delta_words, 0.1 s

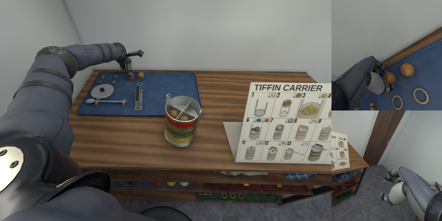R 556 219 -214, 18 94 30, 85 -30 43, 26, tips 15 26 124, 24 67 125, 6 67 125, -10 40 66, -21 39 59. L -217 509 748, 0 100 0, 11 0 -99, 20, tips 15 -21 124, 15 -70 126, 7 -44 71, -10 -40 62, -21 -39 56. Head 30 49. Camera 542, 0 75 66, 100 0 0

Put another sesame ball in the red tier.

R right 0 tipaway 0t500500500i500499500m500500501r500500500l500500500 L right 0 close 15t500493499i501507499m500500497r500500499l500499499
